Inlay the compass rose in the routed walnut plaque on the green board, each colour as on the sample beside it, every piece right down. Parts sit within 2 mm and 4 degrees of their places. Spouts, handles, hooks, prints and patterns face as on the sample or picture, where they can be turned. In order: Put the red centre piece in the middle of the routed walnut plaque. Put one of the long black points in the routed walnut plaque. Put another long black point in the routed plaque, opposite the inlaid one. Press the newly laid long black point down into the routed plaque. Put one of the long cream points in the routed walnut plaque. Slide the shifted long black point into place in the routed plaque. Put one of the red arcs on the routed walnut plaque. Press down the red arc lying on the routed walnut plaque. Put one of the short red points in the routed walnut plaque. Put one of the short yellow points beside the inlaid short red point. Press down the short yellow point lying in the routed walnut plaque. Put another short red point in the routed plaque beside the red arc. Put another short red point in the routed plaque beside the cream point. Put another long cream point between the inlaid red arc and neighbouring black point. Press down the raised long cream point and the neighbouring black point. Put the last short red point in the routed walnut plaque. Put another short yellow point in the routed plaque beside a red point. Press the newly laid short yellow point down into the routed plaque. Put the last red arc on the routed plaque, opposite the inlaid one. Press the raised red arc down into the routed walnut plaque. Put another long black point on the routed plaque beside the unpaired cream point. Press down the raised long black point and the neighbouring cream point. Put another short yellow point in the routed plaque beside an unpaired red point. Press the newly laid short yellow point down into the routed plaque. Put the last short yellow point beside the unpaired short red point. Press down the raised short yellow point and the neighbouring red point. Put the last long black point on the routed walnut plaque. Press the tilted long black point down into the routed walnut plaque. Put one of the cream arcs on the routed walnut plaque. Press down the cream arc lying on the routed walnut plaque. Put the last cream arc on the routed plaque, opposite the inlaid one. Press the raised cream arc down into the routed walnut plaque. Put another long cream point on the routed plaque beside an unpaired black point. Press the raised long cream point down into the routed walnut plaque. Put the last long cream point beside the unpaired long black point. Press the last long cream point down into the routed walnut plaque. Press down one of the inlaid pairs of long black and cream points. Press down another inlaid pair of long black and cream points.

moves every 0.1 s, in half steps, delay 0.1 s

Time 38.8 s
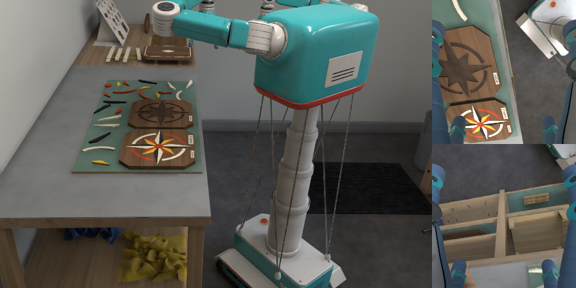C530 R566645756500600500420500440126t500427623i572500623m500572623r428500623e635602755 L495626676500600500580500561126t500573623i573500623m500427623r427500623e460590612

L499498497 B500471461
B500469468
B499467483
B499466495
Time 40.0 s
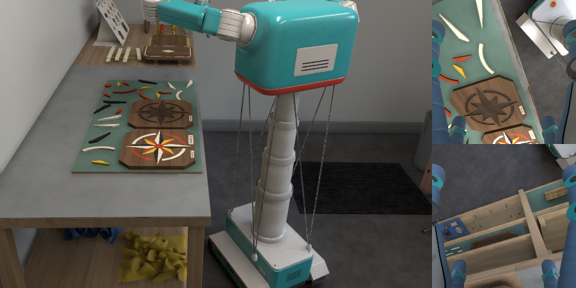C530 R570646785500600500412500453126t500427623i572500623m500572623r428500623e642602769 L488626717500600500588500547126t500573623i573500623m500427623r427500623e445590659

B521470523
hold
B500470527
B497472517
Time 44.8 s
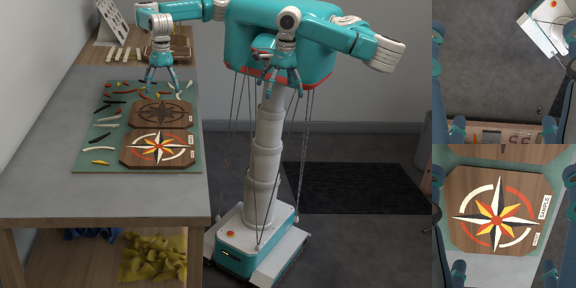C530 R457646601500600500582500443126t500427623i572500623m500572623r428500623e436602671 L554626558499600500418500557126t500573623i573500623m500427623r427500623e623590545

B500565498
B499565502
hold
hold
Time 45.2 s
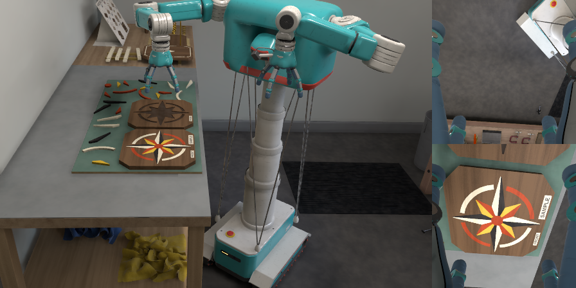C530 R456645602500600500582500442126t500427623i572500623m500572623r428500623e436601671 L554626559499600500418500558126t500573623i573500623m500427623r427500623e623590544

hold
B500500500
Ri502500499r498500499
Ri509500496r491500496
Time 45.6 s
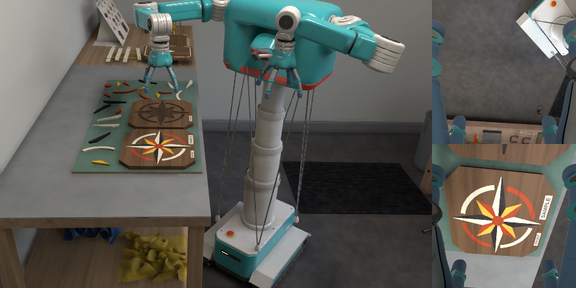C530 R456645603500600500581500442126t500427623i572500623m500572623r428500623e436602671 L553626559499600500419500558126t500573623i573500623m500427623r427500623e623590544

Ri512500494r488500494 L502498501
Ri520500488r480500488 L503496504
hold
Ri512500491r488500491
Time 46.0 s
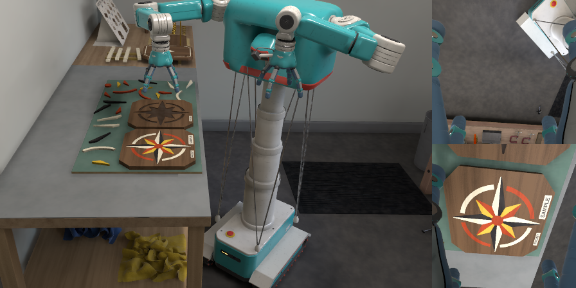C530 R456645602500600500582500442126t500427623i588500615m500572623r412500615e435602671 L554626559499600500418500558126t500573623i573500623m500427623r427500623e623590544

L500498500
hold
Rt500501500i502500498m500499500r498500498
R497498510t500509500m500491500
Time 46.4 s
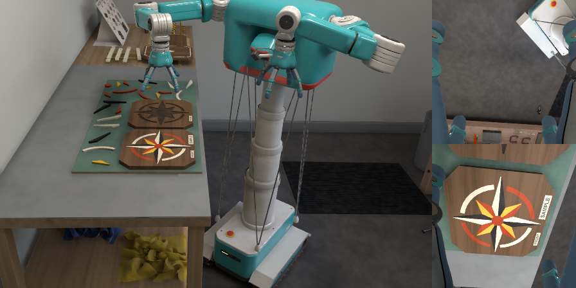C530 R456645602500600500582500442126t500427623i594500610m500572623r406500610e436602671 L554626559500600500418500558126t500573623i573500623m500427623r427500623e623590544

R491502518t500512500m500488500
R479508532t500511500m500489500
R469512549t500508499m500490499
R461516565t500506500m500490500
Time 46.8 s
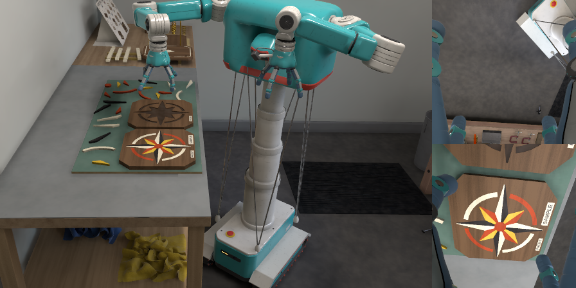C530 R453647607500600500582500442107t500440623i594500611m500560624r406500611e434602675 L554626559500600500418500558126t500573623i573500623m500427623r427500623e623590544

R453520577t500505500m500489500
R449524580t500506500m500488500
R447524583t500507500m500489499
R448522581t500508500m500489495
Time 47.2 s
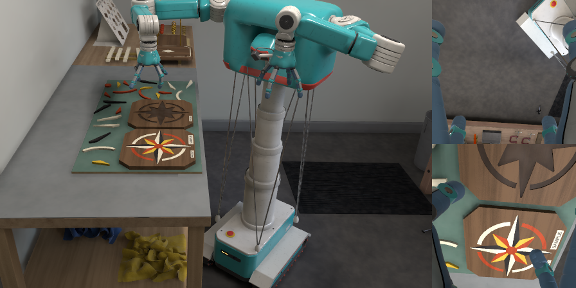C530 R442652624500600500582500442088t500447623i594500611m500548623r406500611e430603692 L553626559500600500418500558126t500573623i573500623m500427623r427500623e623590544

R447522583t500508500m500488491
R447524583t500508499m500487489
R448524581t500507497m500488492
R448522581500502500500t500508495m500494496
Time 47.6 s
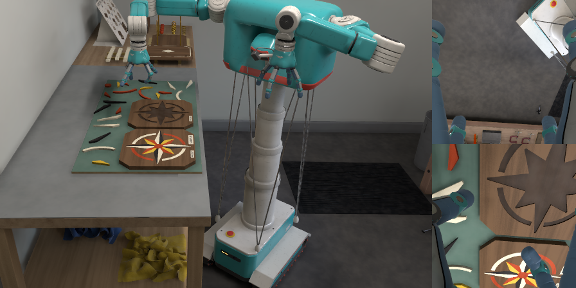C530 R429658642500600500582500442063t500456623i594500611m500532614r406500611e429601712 L554626559500600500418500558126t500573623i573500623m500427623r427500623e623590544

R447522583t500510492m500497499
R448524581t500512490m500497499
R448524581t500511493
R447524583t500507498m500496498
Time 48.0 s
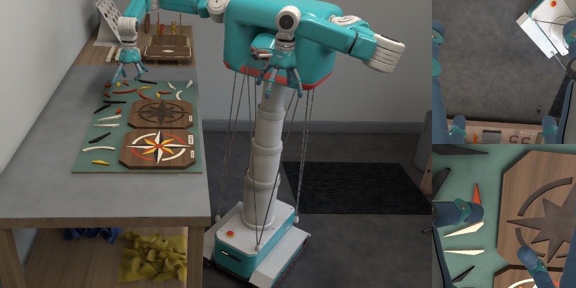C530 R417664659500600500581500442045t500469613i594500610m500527611r406500610e432596727 L554626559500600500418500558126t500573623i573500623m500427623r427500623e623590544

R448522581t500504500i500500499m500486493r500500499
R448522581t500496501i502500498m500499500r498500498
R448524581t500499499m500502502
R448524581t500501499
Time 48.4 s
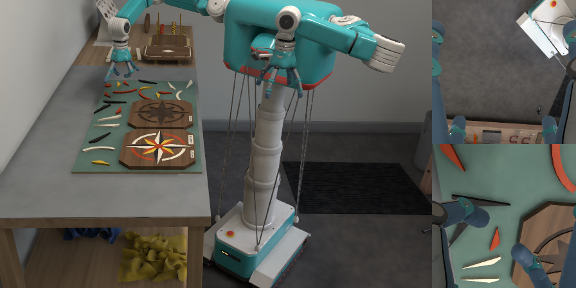C530 R405669677500600500581500442035t500472613i593500612m500520608r407500612e437590736 L554626559500600500418500558126t500573623i573500623m500427623r427500623e623590544

R448522581
R447522583
R447524583i503500497m500501500r497500497
R451522576
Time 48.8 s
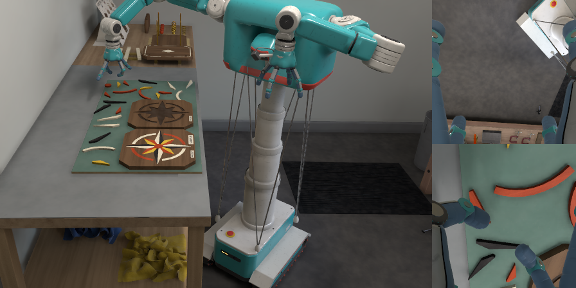C530 R393675695500600500581500442037t500474612i594500611m500525611r406500611e439589741 L554626559499600500418500558126t500573623i573500623m500427623r427500623e623590544

R459518564e498508499
R468514551
R477508538
R487506525
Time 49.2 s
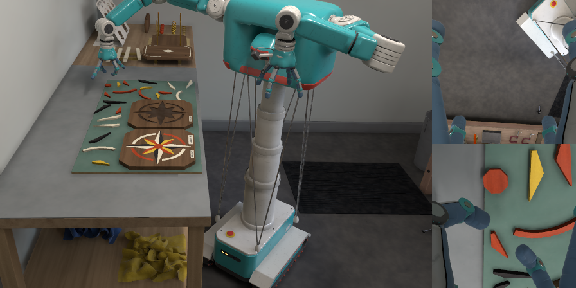C530 R384679708500600500581500442038t500474612i593500611m500525611r407500611e439590741 L554626559499600500418500558126t500573623i573500623m500427623r427500623e623590544

R494502513
R497500505
hold
hold
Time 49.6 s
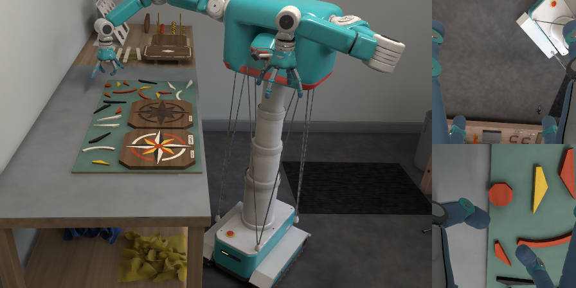C530 R383680711500600500581500442038t500474612i593500611m500525611r407500611e439592741 L554626559500600500418500558126t500573623i573500623m500427623r427500623e623590544

hold
hold
R502496501
R502494501
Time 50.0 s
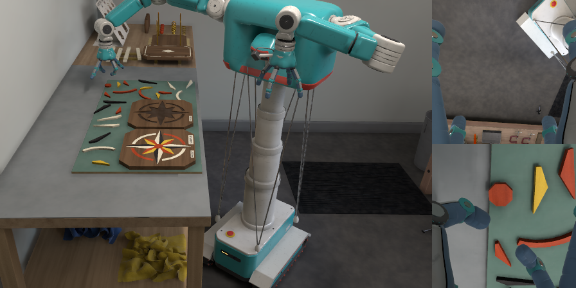C530 R383680711500600500581500442038t500474612i593500611m500525611r407500611e439592741 L554626559500600500418500558126t500573623i573500623m500427623r427500623e623590544

hold
hold
R501498503
R496502507
R495508511500498500500
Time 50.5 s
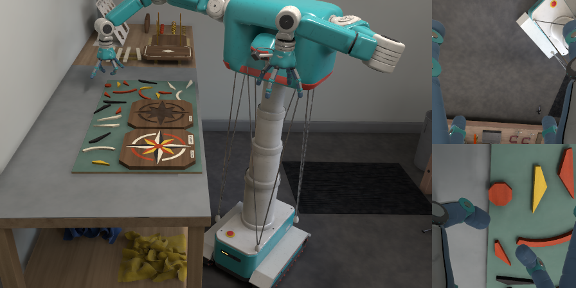C530 R383680711500600500581500442038t500474612i593500611m500525611r407500611e439591741 L554626559500600500418500558126t500573623i573500623m500427623r427500623e623590544

R494510513
R494512513500498500500
R496520507500498500500
R500532504
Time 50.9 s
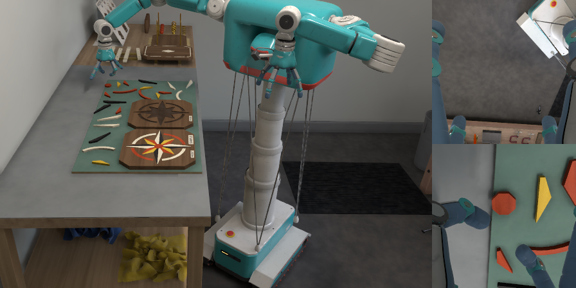C530 R381682713500600500582500443038t500474612i593500611m500525611r407500611e438594741 L554626559500600500418500558126t500573623i573500623m500427623r427500623e623590544

R501534503
R500532500
R499526502
R502520501
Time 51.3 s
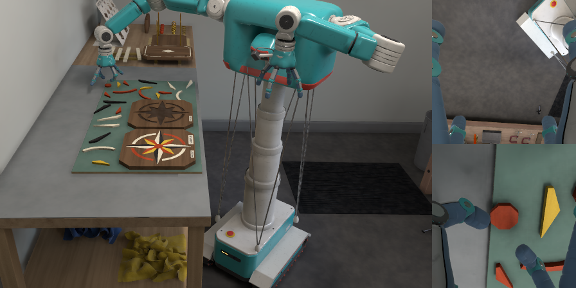C530 R381690714500600500582500443038t500474612i593500611m500525611r407500611e437599739 L554626559500600500418500558126t500573623i573500623m500427623r427500623e623590544

R502510501
hold
hold
hold
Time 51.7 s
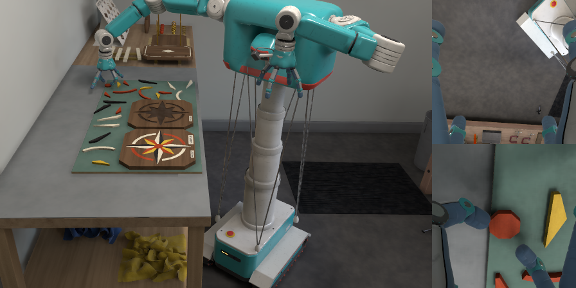C530 R381693713500600500582500443038t500474612i593500611m500525611r407500611e437601739 L554626559500600500418500558126t500573623i573500623m500427623r427500623e623590544

R501504503
R501512503
R502516501
R500514500
R500512500
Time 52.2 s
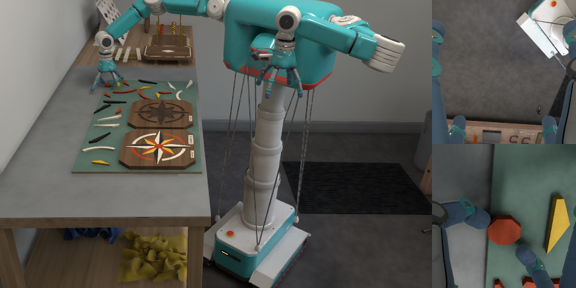C530 R381696714500600500582500443038t500474612i593500611m500525611r407500611e437603738 L554626559500600500418500558126t500573623i573500623m500427623r427500623e623590544

R500508500
R501504503i502500499
Ri502500498
Ri502500498
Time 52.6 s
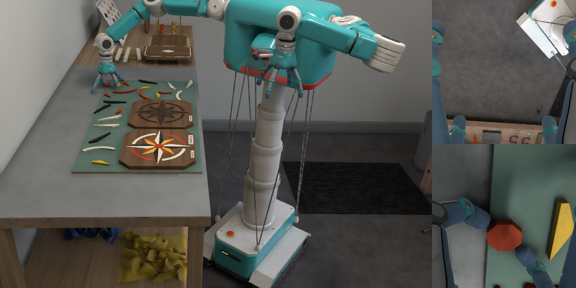C530 R381697714500600500582500443038t500474612i594500611m500525610r407500611e437605738 L554626559499600500418500558126t500573623i573500623m500427623r427500623e623590544

Ri502500498m500500502
R501502503500500500500i502500498m500498502
R501496503t500503499i501500500m500498500r498500498
R500488504500498500500t500503498i496500504m500497499r500500499
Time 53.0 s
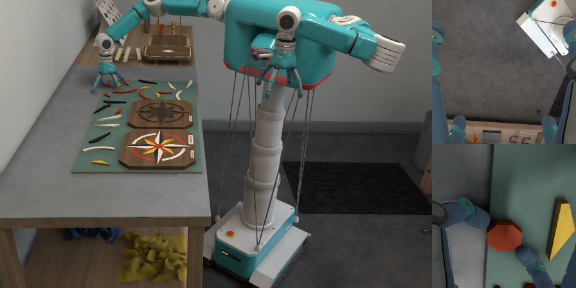C530 R381697714500600500582499443038t500474612i596500609m500525610r407500611e437605738 L554626559499600500418500558126t500573623i573500623m500427623r427500623e623590544

Rt500504498r501500501
R502492501t500503499i495500504m500498499r501500501
Ri497500502
Rt500503501i504500496m500497502r495500495
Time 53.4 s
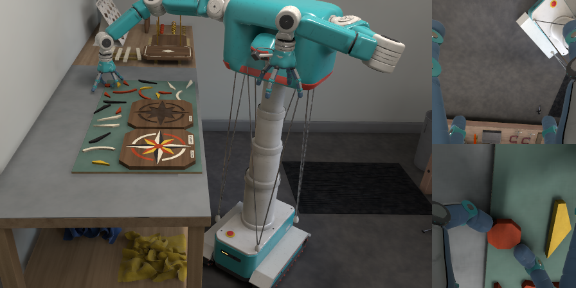C530 R381696714501600500583499444031t500478610i592500612m500522609r409500613e437604738 L554626559500600500418500558126t500573623i573500623m500427623r427500623e623590544

Rt500503501
Rt500503501m500497502
Rt500504500m500495500
Rt500500499m500498499
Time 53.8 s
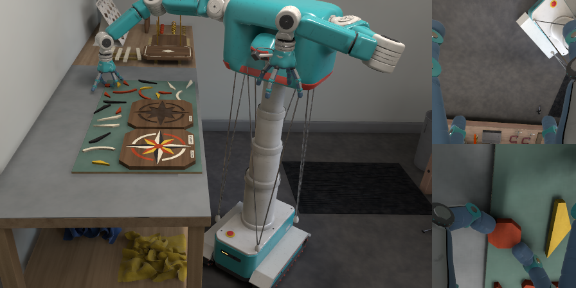C530 R381696714500600500583499444026t500481611i591500613m500520611r408500612e437604738 L554626559500600500418500558126t500573623i573500623m500427623r427500623e623590544

Rt500501498i502500498m500496497r498500498
Ri501500500r500500499
Rt500503499i499500500m500496498r501500501
hold
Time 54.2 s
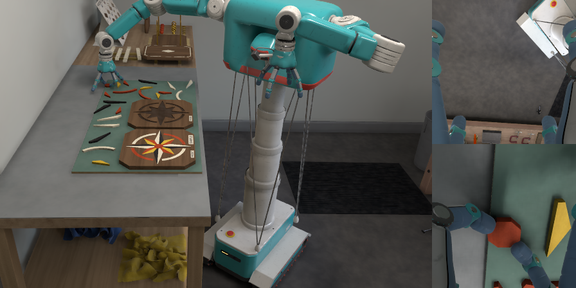C530 R381696714500600500583499444025t500480611i591500613m500519611r409500613e437603738 L554626559500600500418500558126t500573623i573500623m500427623r427500623e623590544

Ri498500502
Ri496500503r500500499
R500494500
R500482500
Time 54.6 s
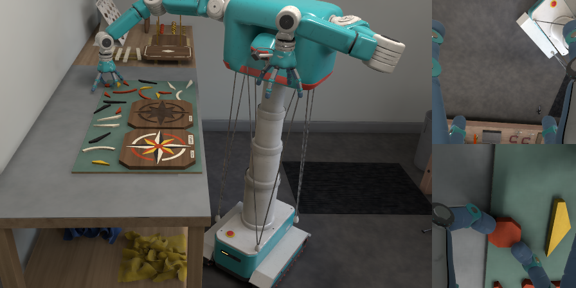C530 R381696714500600500583499444025t500481611i590500614m500519611r410500614e437603738 L554626559500600500418500558126t500573623i573500623m500427623r427500623e623590544

R504472497i497500502r504500503
R510464494r503500502
R521462481500502500500
R535466466r503500502
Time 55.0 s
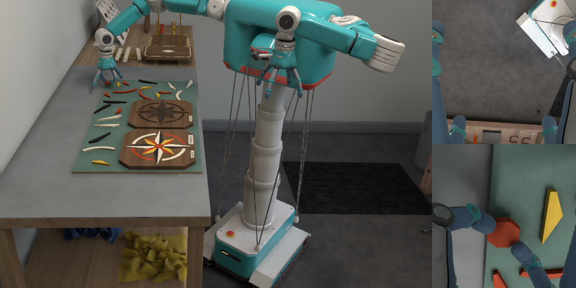C530 R382691713500600500583499444025t500481611i586500617m500519611r412500615e438599740 L554626559500600500418500558126t500573623i573500623m500427623r427500623e623590544

R549474451500502500500
R563484437500504500500
R568492431
R569496429499504497500
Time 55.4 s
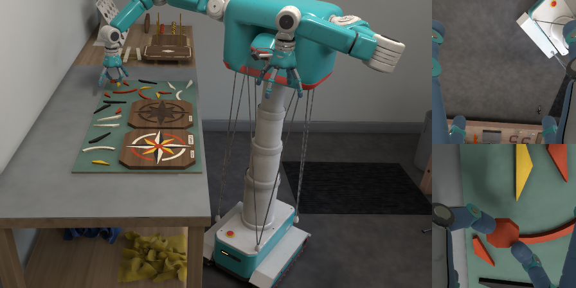C530 R393686703500600500582500442025t500481611i585500617m500519611r415500617e439592741 L554626559500600500418500558126t500573623i573500623m500427623r427500623e623590544

R569498429e492500485
R572500428500504500500
R571498430
R570498432498504499500
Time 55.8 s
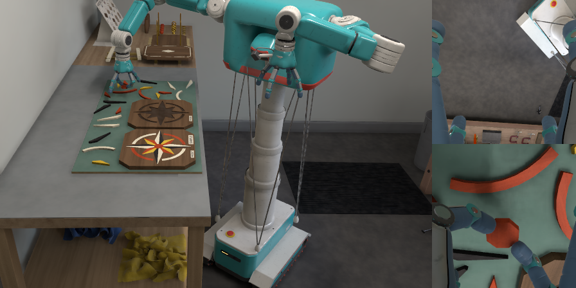C530 R408686687500600500580500440025t500481611i585500617m500519611r415500617e438592739 L554626559500600500418500558126t500573623i573500623m500427623r427500623e623590544

R569496429
R571496430501504498500
R571498430
R570498428500504500500
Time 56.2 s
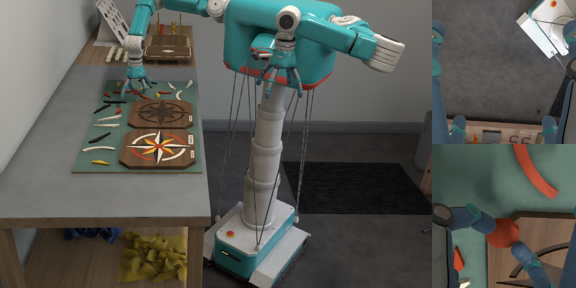C530 R424686671501600500579499438025t500481611i585500617m500519611r415500617e435597734 L554626559500600500418500558126t500573623i573500623m500427623r427500623e623590544

R569498429
R571498430500504500500
R566498435
R558496442498502499500
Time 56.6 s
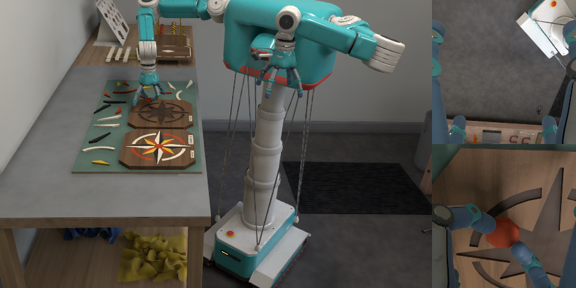C530 R439686656500600500577500436025t500481611i585500617m500519611r415500617e432607723 L554626559500600500418500558126t500573623i573500623m500427623r427500623e623590544

R547502456
R534510468500502500500
R523516480
R512516490
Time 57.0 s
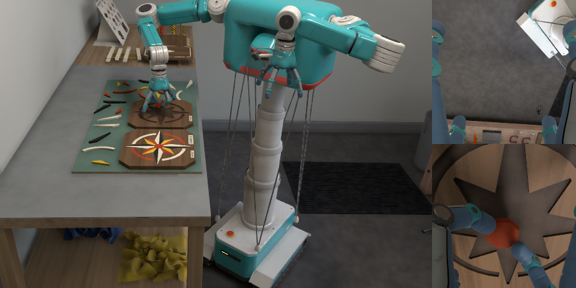C530 R450687645501600500576499435025t500481611i585500617m500519611r415500617e431615713 L554626559500600500418500558126t500573623i573500623m500427623r427500623e623590544

R505512498
R502504501
hold
hold
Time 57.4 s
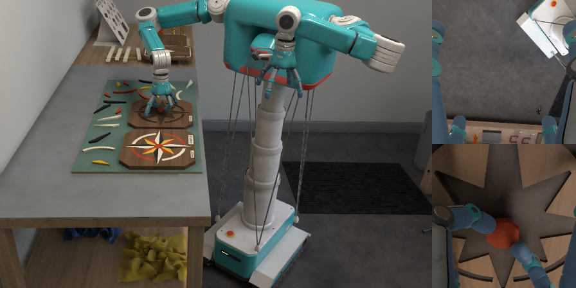C530 R451690644501600500576499435025t500481611i585500617m500519611r415500617e432618711 L554626559500600500418500558126t500573623i573500623m500427623r427500623e623590544

R502504501
R503510499501500503500
R503512499
R502510501
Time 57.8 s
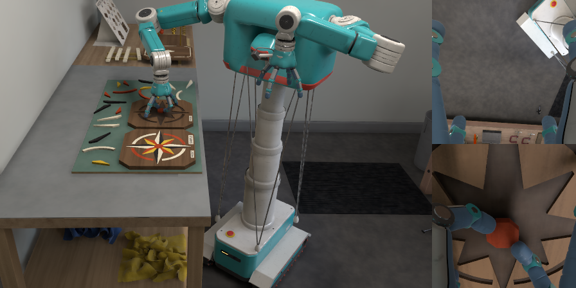C530 R451691643500600500576500435025t500481611i585500617m500519611r415500617e432619710 L554626559500600500418500558126t500573623i573500623m500427623r427500623e623590544

R501506503
hold
R501502503
hold
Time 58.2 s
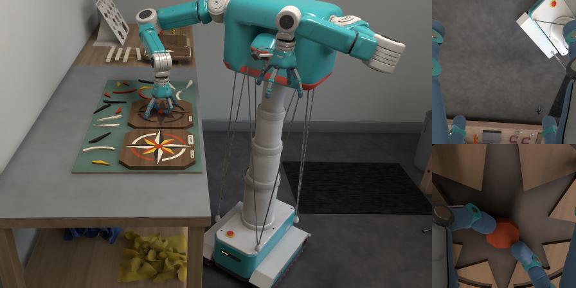C530 R452693643499600500576501435025t500481611i586500616m500519611r414500616e432620710 L554626559499600500418500558126t500573623i573500623m500427623r427500623e623590544

Rm500497499
Rt500501500i499500500m500499500r501500500
R501500503t500499500i499500500m500501500r501500500
R501490503t500498500i500500501m500501500
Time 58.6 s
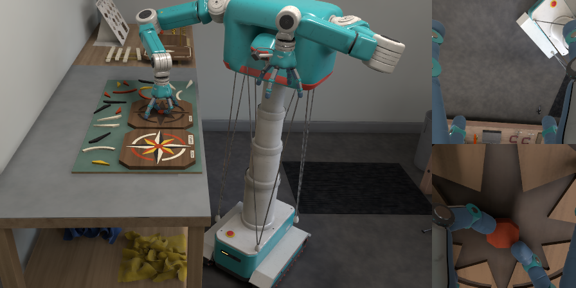C530 R452693643499600500576501435025t500481611i586500616m500520611r414500616e432620710 L554626559499600500418500558126t500573623i573500623m500427623r427500623e623590544

R499478502t500503498i510500493m500495497r491500493
R492468503t500512493i506500496m500483489r494500496
R483466503500498500500t500518487i500500499m500475480r499500500
R463476506500496500500t500500502i504500497m500500503r495500496
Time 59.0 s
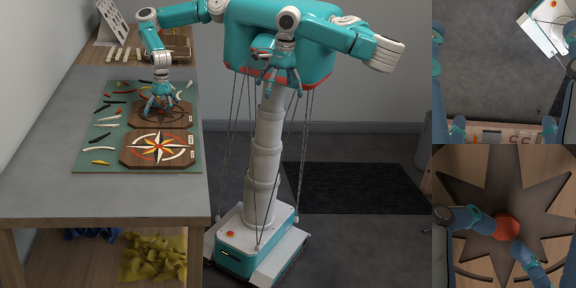C530 R451689644499600500576501435018t500484609i593500612m500515609r409500612e431617711 L554626559500600500418500558126t500573623i573500623m500427623r427500623e623590544

R444490510501494498500t500498504i504500496m500502505r497500498
R424498513501490498500t500494507i505500496m500510510r495500496
R414498515501488498500t500497503
R407498516500488500500i503500497m500505503
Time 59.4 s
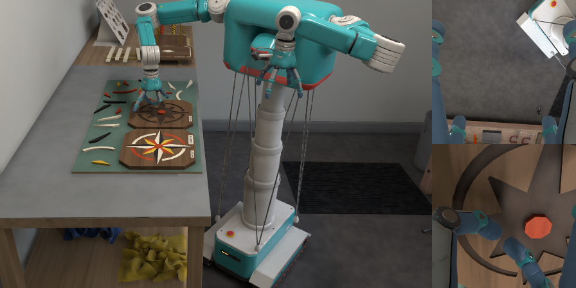C530 R439686645500600501579500439008t500488609i592500612m500509608r405500610e431613714 L554626559500600500418500558126t500573623i573500623m500427623r427500623e623590544

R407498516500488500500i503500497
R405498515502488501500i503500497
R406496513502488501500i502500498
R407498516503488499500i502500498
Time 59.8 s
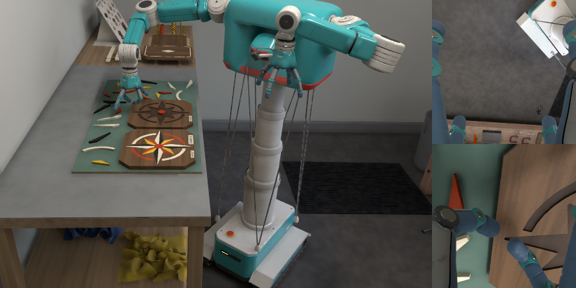C530 R418686648501600502584500446015t500486611i592500612m500514611r404500609e431611715 L554626559499600500418500558126t500573623i573500623m500427623r427500623e623590544

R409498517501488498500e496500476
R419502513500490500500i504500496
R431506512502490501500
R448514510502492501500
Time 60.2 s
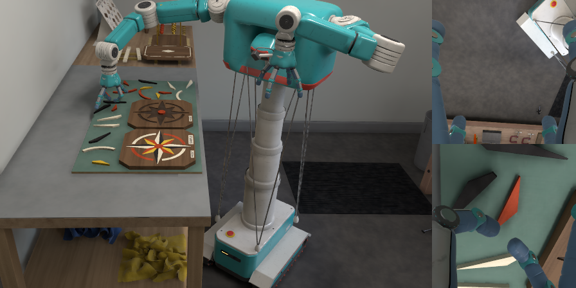C530 R398687651502600503588499453015t500486611i591500613m500514611r404500609e430611710 L553626559499600500418500558126t500573623i573500623m500427623r427500623e623590544

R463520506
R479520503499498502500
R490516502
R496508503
